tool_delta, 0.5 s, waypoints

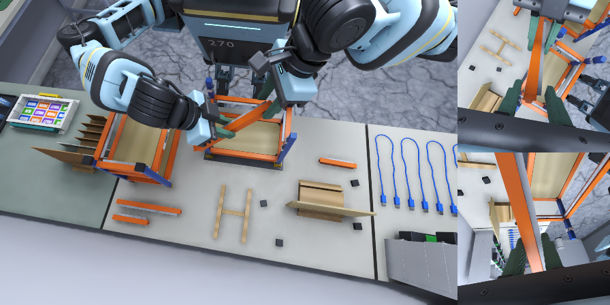R -24 476 237, 63 77 12, -19 0 98, 25. L 63 396 253, -32 95 -4, -18 -2 98, 38. Base. Camera 834, -4 94 34, 100 5 0

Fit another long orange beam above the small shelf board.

R498501503501504503475 L491493465500499492500 B500500500
